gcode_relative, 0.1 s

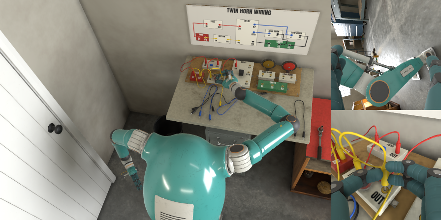R 672 -41 925, 74 62 -26, 65 -76 5, 4, tips 0 -13 130, 12 8 131, -12 9 132. L 23 370 455, -68 -63 -38, 24 29 -93, 126, tips 0 75 145, 12 -74 147, -12 -74 147. Base. Camera -509 -291 2340, 50 29 -82, 29 -94 -16

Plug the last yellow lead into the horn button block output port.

T1 G91 G1 X-1.7 Y-0.8 Z-0.7 A0.0 B0.0 C0.0 S0.0
